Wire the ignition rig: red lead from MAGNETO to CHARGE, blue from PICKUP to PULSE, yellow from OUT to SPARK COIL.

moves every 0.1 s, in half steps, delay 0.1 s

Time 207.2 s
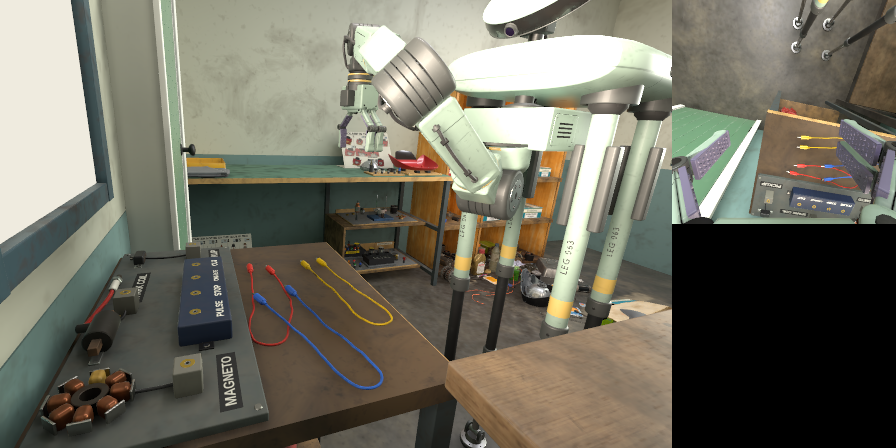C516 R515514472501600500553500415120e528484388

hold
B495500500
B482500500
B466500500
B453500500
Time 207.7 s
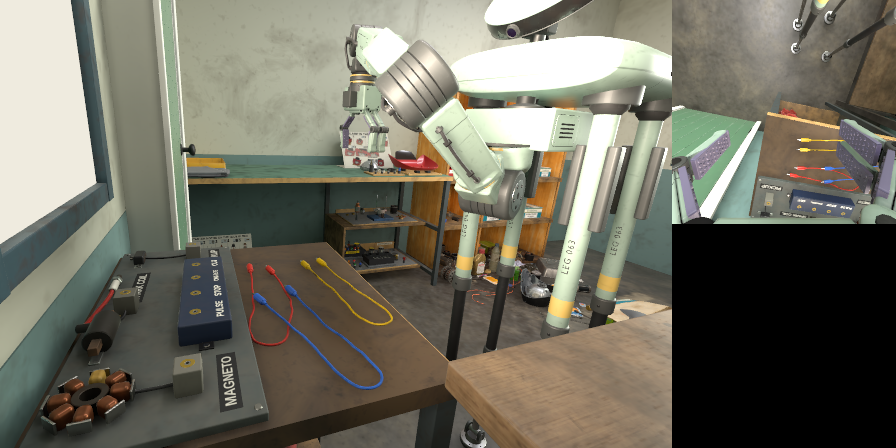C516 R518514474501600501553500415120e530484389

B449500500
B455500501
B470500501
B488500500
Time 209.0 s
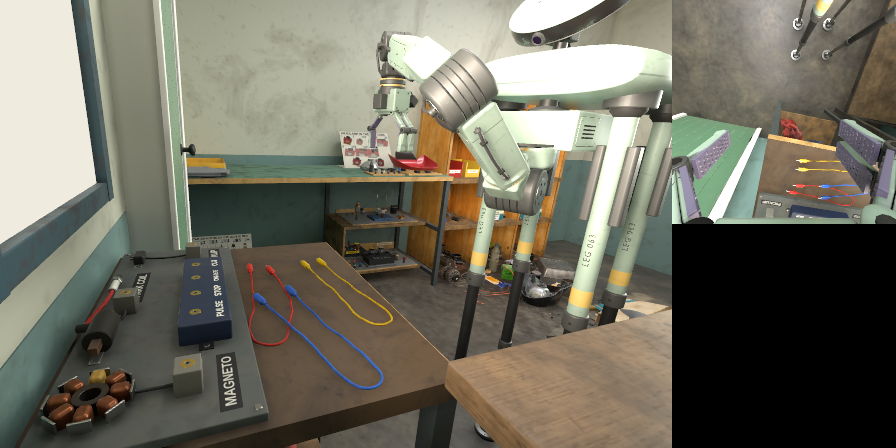C516 R535514485501600500554500416118e549484401

R462516487499446502460e509500491
R449522480499428502460e503506490
R440526477499418502460e498512490
R433528472499412502460e500510491
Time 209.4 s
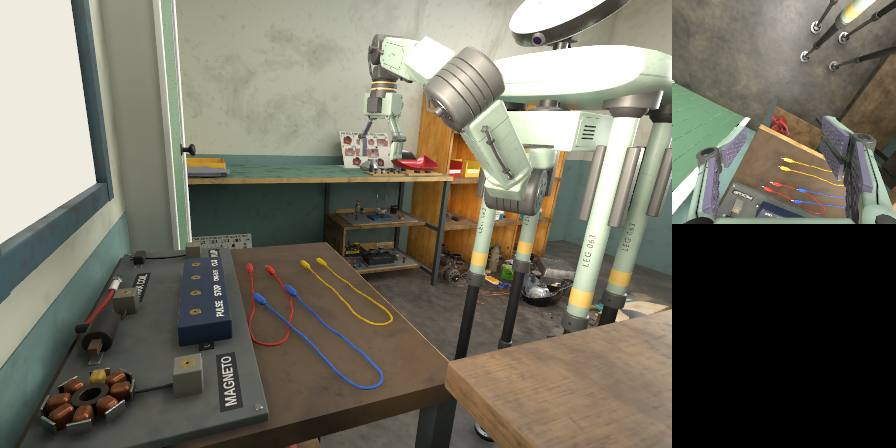C516 R528517482500600500580500440085e551484399

R433528469499410502465e495516493
R430530465497408501500e495516493
R429530463497408501500e503504495
R431528459497410501500e497512494
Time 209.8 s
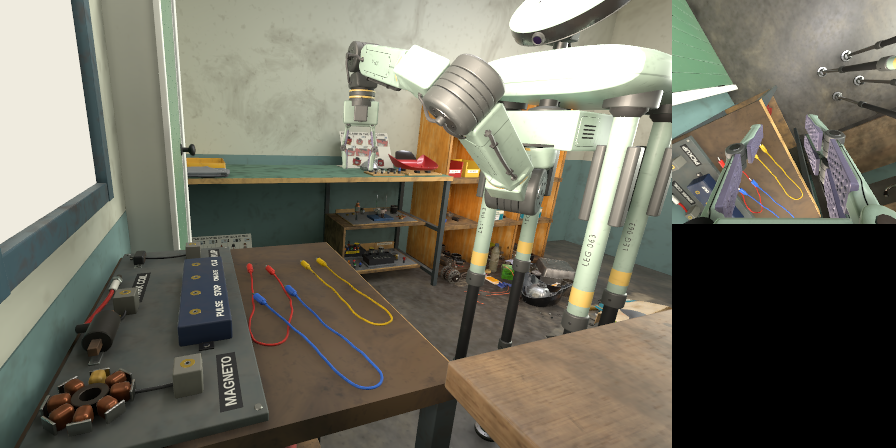C516 R514523476501600499600499500048e550487398

R432526457499410502500e495514493
R434528454499410502500e501506494
R434528449497408501500e505500496
R437526449497410501500e494518495
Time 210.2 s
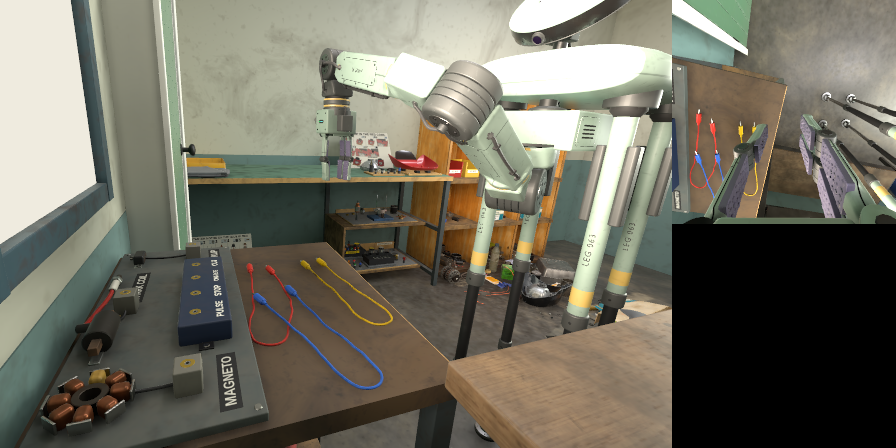C516 R500529467502600498579499561041e550488396

R438528447498408499500e492520494
R441530444500408500500
R447528445500410500500
R450528444500410500500
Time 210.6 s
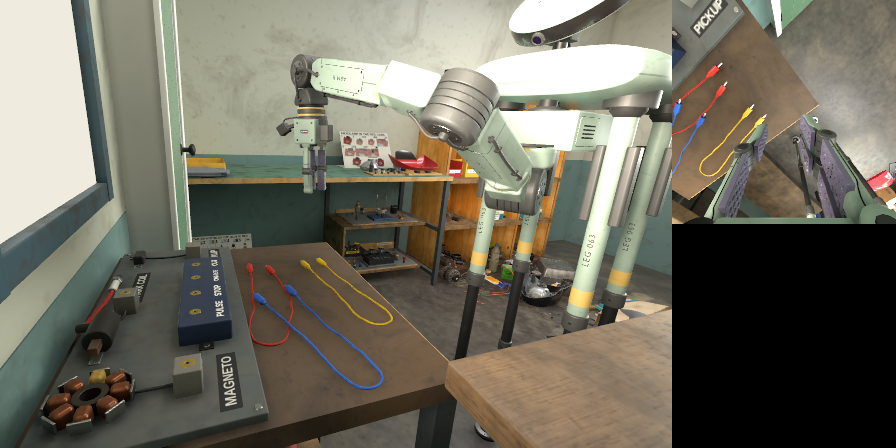C516 R487535456505600499525499597041e549491395

R450528444498410499500e496522491
R456528445498410499500e493530487
R458528446500410500500
R461528446500408500500
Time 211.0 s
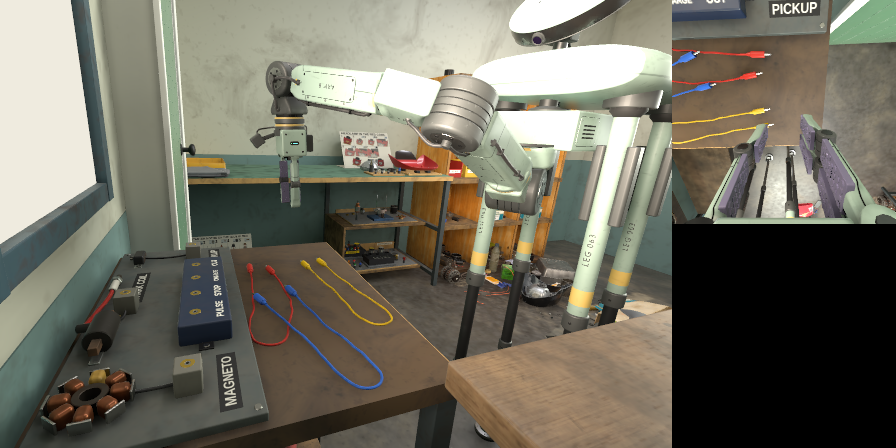C516 R477541444506600502462500592041e548494394

R463528449500410500500
R466528453502410501500
R468528454502410501500e502518488
R469528456502410501500e499530486
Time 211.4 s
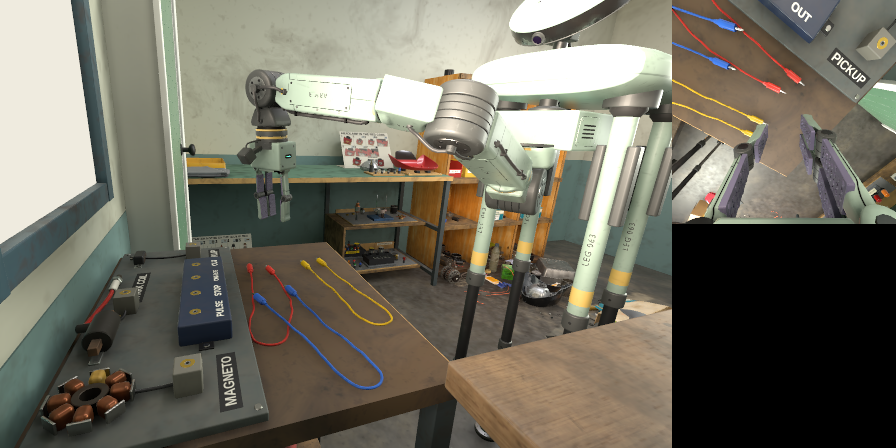C516 R469547434504600506413500550041e549495393

R470532462502414501500
R472536467502426501500
R473542470500438500500
R476544476500458500500
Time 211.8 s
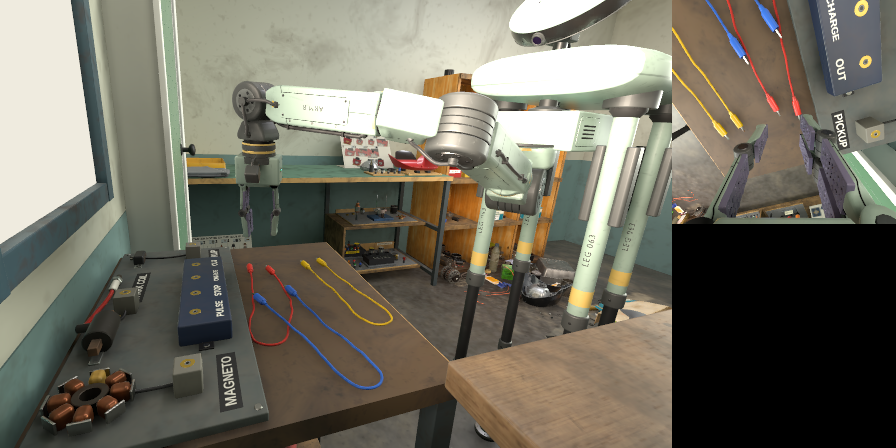C516 R463553425499600508400500492041e549500390

R482542484500474500500
R488530489501486503500
R494516495499494502500
hold
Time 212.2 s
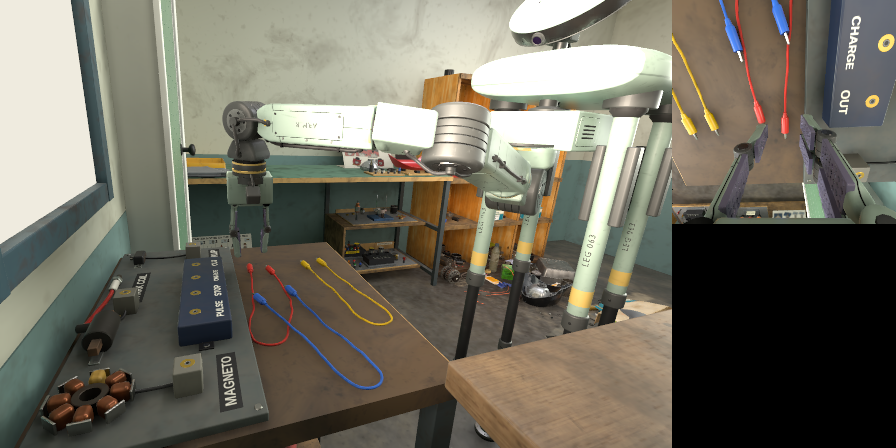C516 R459562421498600509405500469041e547503390

R497502501500500500500
hold
R500500500
R502500501500500500480
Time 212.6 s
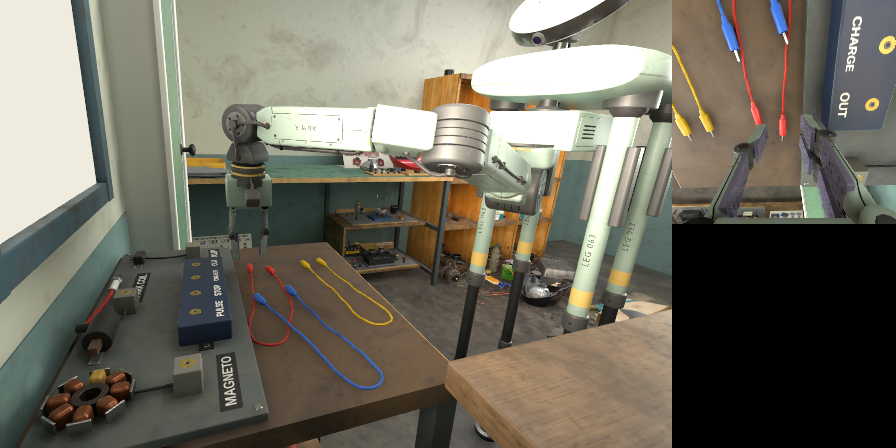C516 R459562421497600508405500469041e547504390

R502508501
R501518503
R500532504500502500500
R500540504
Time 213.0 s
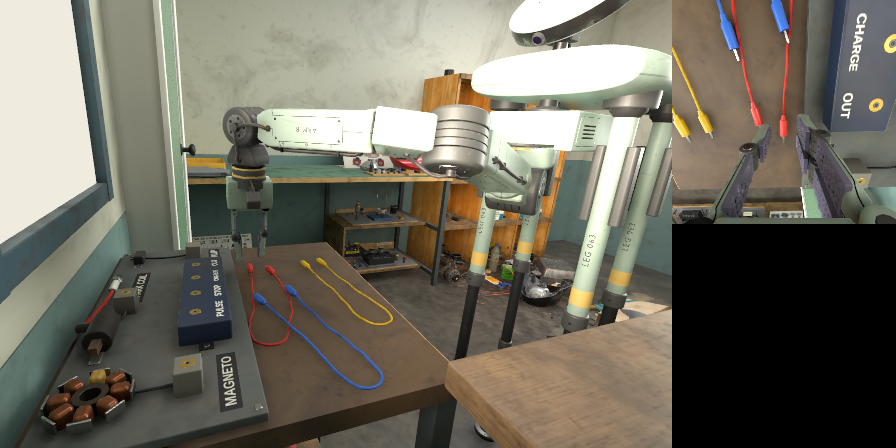C516 R459564422497600508405500469028e547504390

R498540504
R499530502
R502520501
R500510500
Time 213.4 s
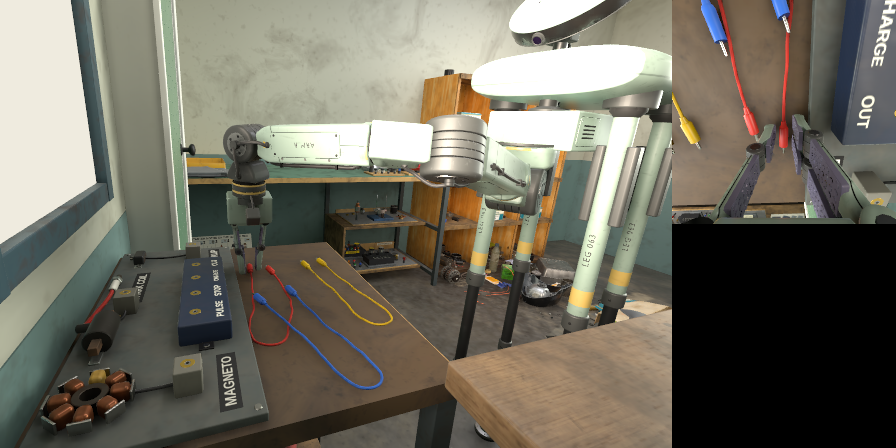C516 R459572422497600508405500469021e546508389

R500504500
R500504500500500500480
hold
hold
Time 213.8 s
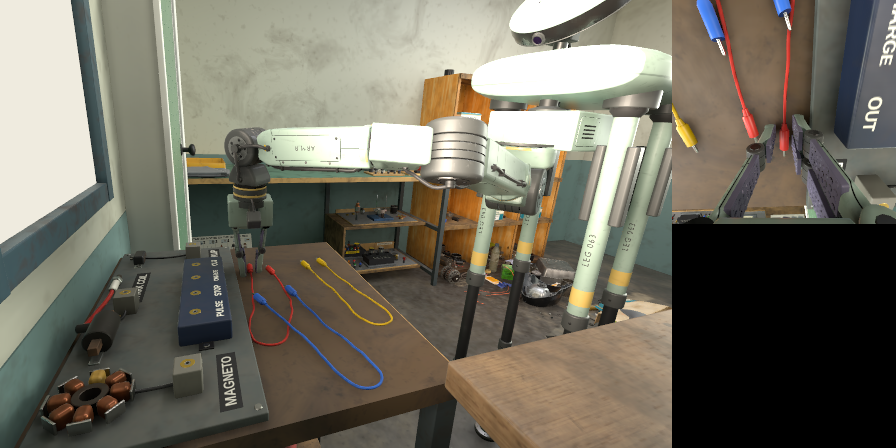C516 R459573422497600508405500469019e547508389

hold
hold
hold
hold
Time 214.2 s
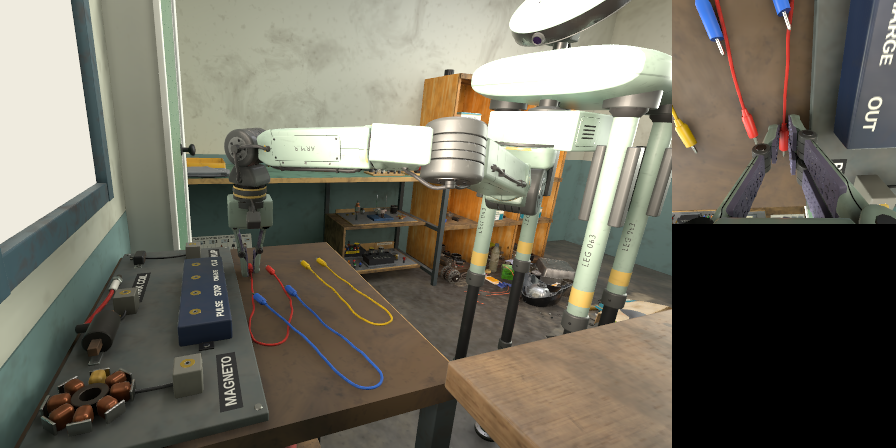C516 R459573422497600508405500470010e547508389

hold
R501498498
R500490496498500499500
R499472488495504497500
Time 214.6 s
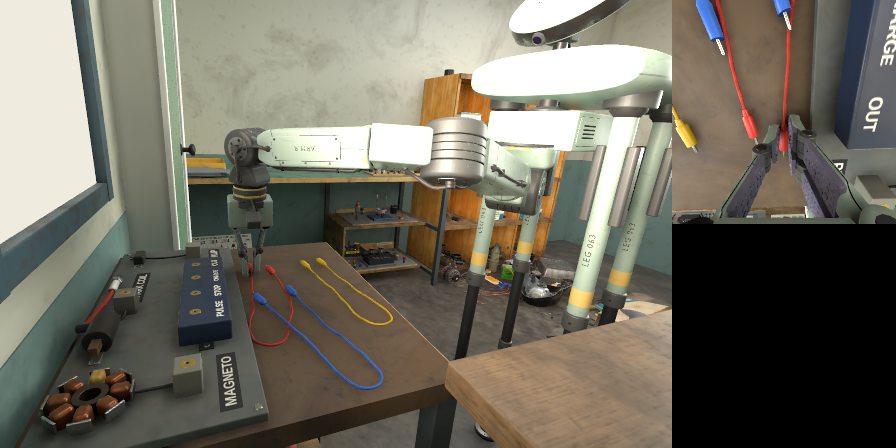C516 R459573422497600508405500469010e547508389

R500456479488506496500
R502448462478512495500
R504446446467518494500
R506450429455522490500
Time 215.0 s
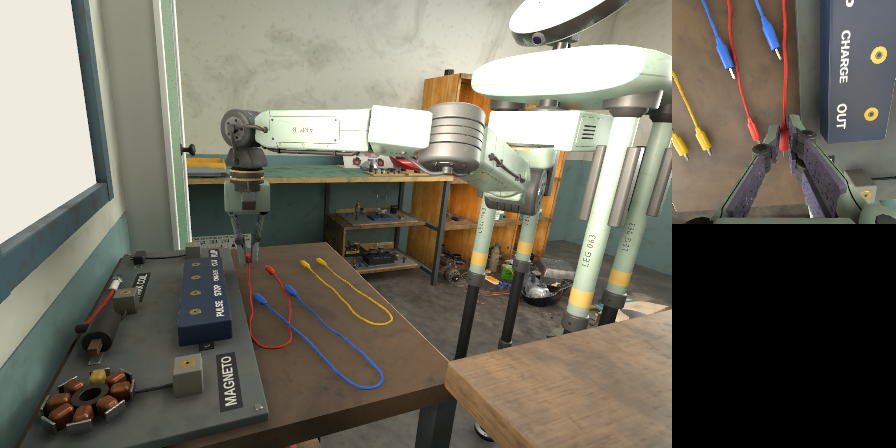C516 R459564416500600497403499476010e546503392

R508456416447526490500
R511462411442530494500e505476507
R512464409440530498500e515484492
R514468410441530501500e525490479
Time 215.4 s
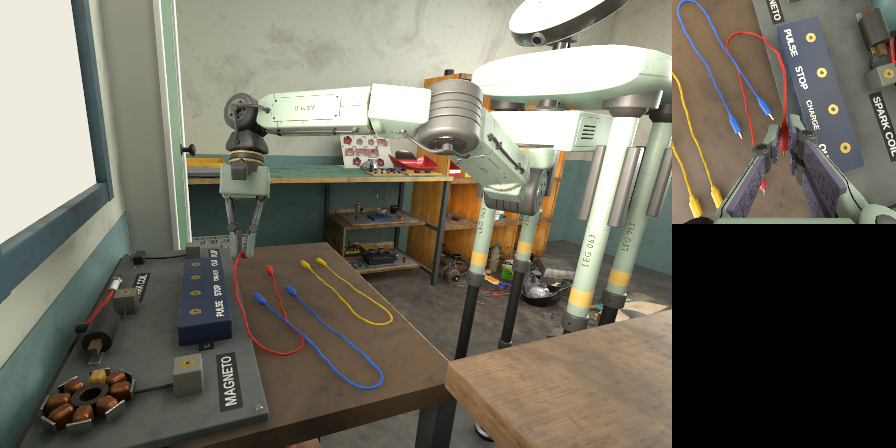C516 R461555399501592461400499495010e546495396

R513472412440530502500e531496471
R514480413441528505500e538504461
R516488409442528508500e547516450
R519494408443528513500e554530440
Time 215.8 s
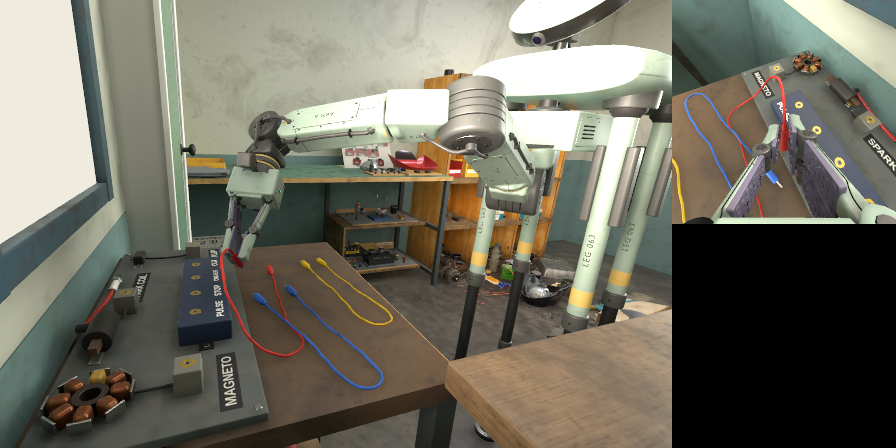C516 R464550381487568427401499516010e552494390

R520498406444530516500e564522443
R520502406445530519500
R519502408449528520500
R510508413457524518500
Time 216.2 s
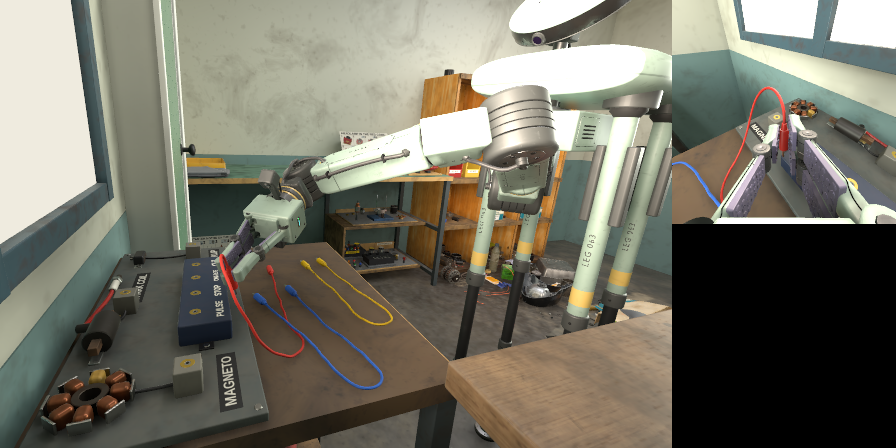C516 R468549362465533412407499537010e565498379

R498512418467518515500
R485516426478512511500
R477514436487508507500e500522491
R476512451e492516498
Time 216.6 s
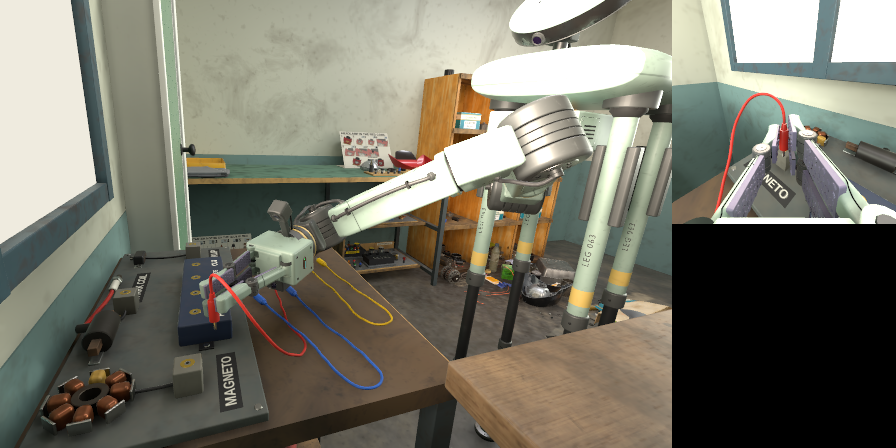C516 R467552345453510413412499548010e572501374

R480508465
R488506480
R494502490
hold
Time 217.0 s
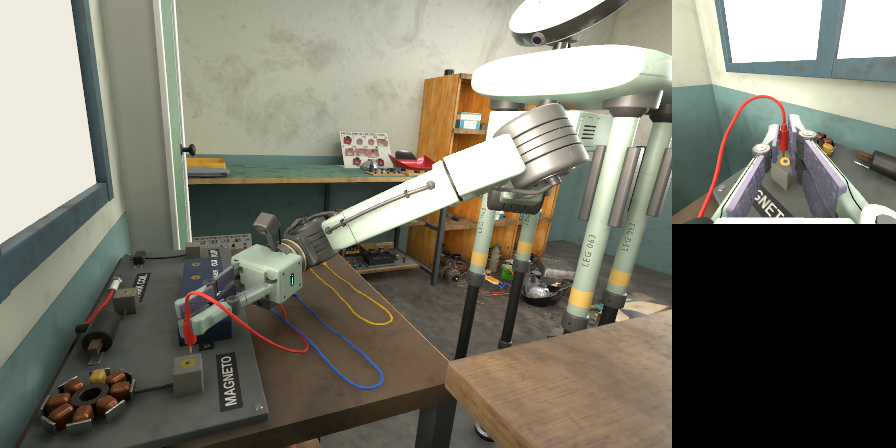C516 R464554339452509413413499549010e571504374

R498500499499500502500
hold
R500500500
hold
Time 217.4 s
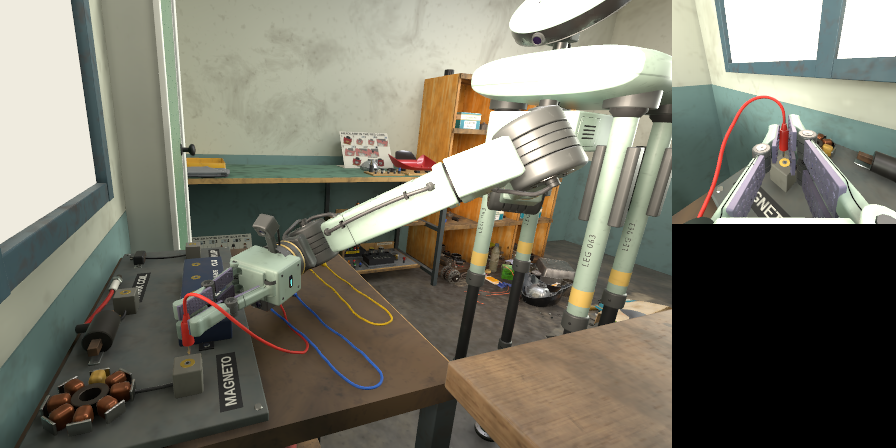C516 R463554338451508413413499549010e570505374

hold
hold
hold
hold
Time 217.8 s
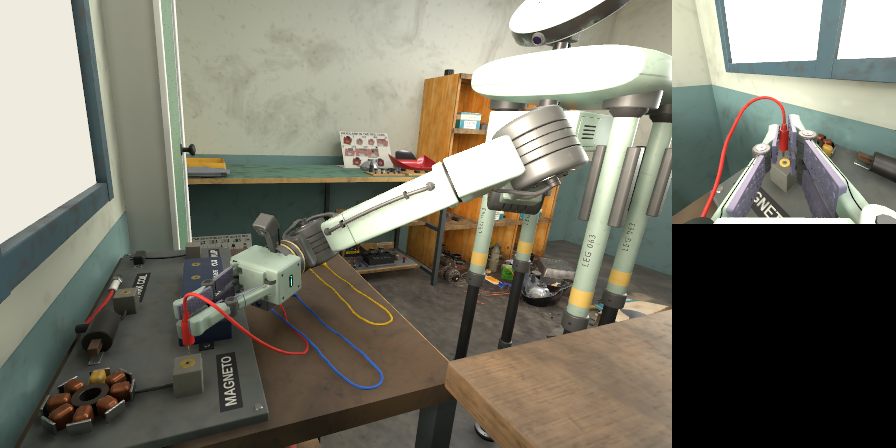C516 R463554338451508413413499549010e570505374

hold
hold
hold
hold
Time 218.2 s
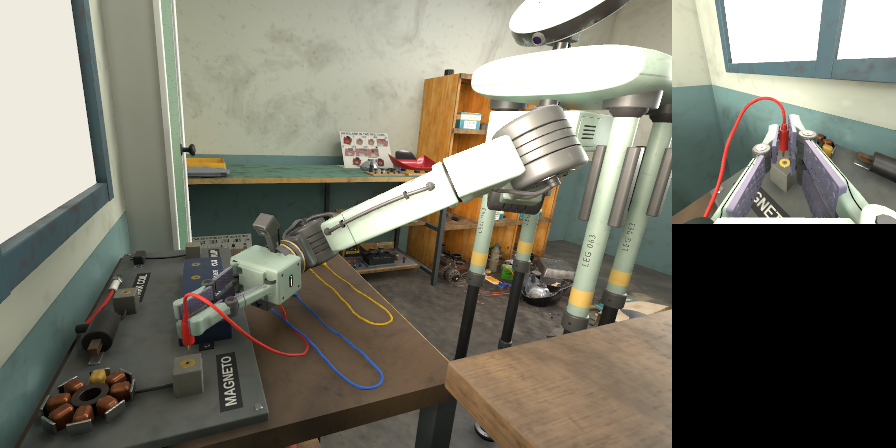C516 R463554338451508413413499549010e570505374

hold
R498506499
R498510499
R497516501
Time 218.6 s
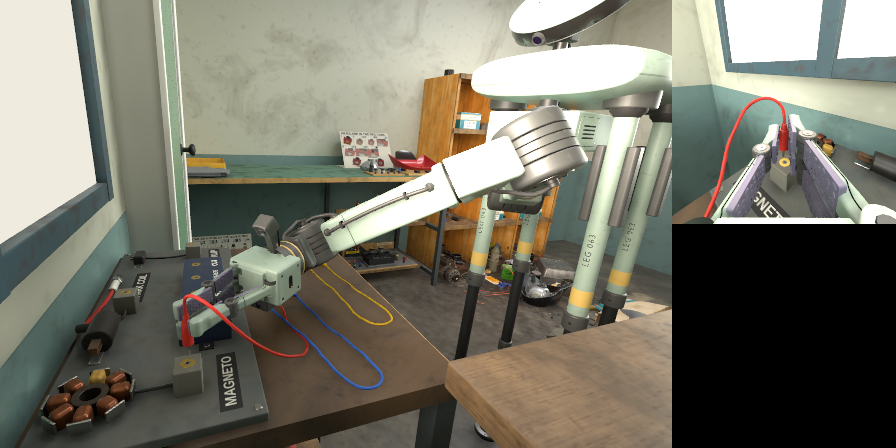C516 R463555338451508413413499549010e570505374

R497516501e491500504
R498516499e487496507
R498514499e490498506
R500514500e494502503
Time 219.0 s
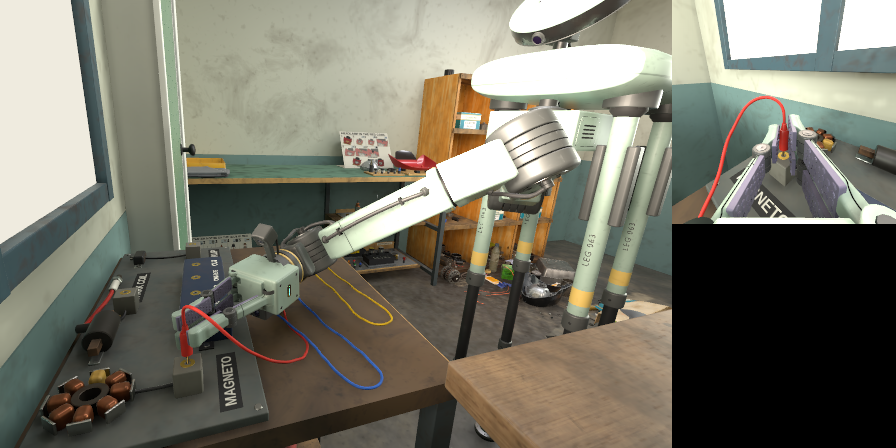C516 R463558338451508413413499549010e568506374

R500512500e497502501
R500512500e497500501
hold
hold
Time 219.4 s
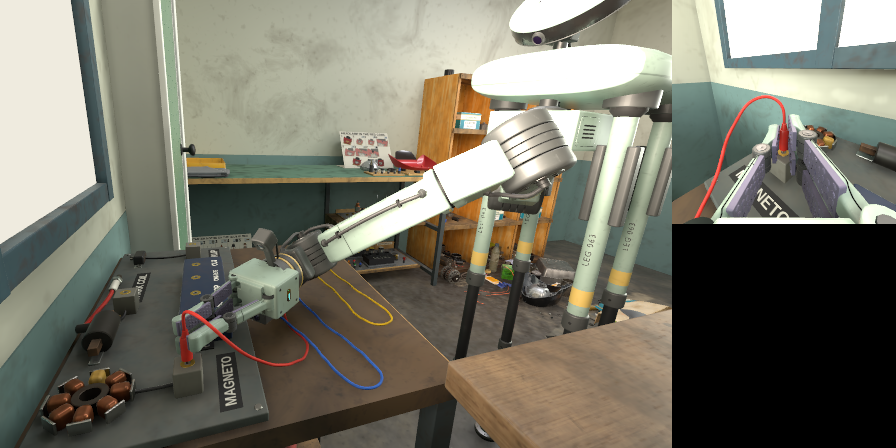C516 R463559338451508413413498549010e567506375

R500508500
R500514500
R500520500e494502503
R500526500e490500506
R500530500e491502504
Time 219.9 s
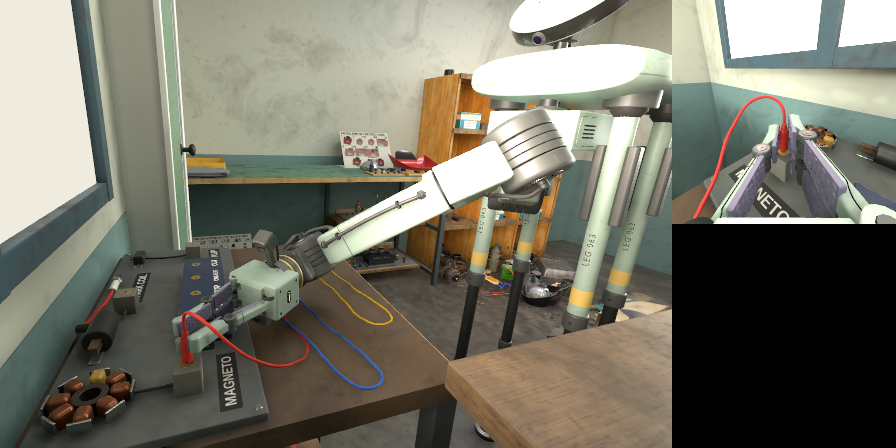C516 R463559338451507413413498549010e567506375

R498528499e493508501
Re498506499
hold
hold
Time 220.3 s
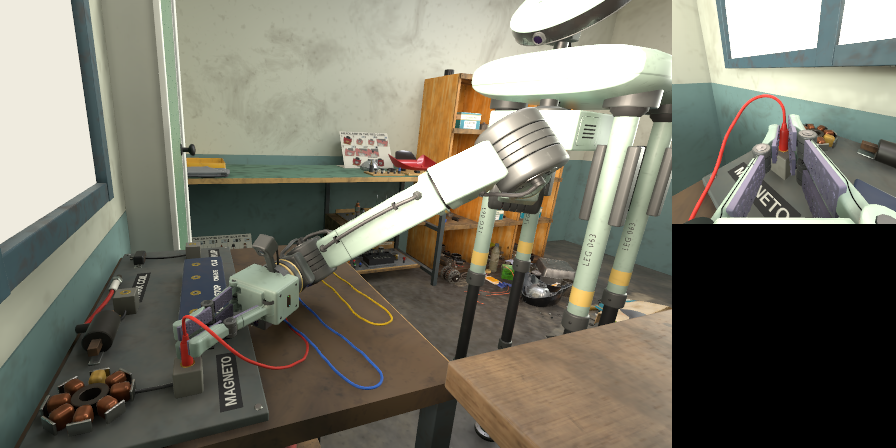C516 R463561338452506413413498548010e565506376

hold
R500518500
R498512499
R498504499
R498498499
hold
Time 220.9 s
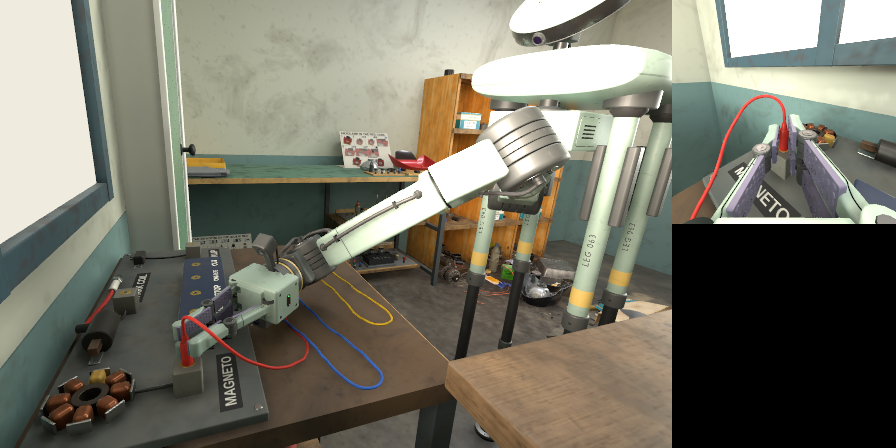C516 R463561338452507413413498549010e566505376

R500498500
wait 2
R500500500
R500500500500500500510
R500502500
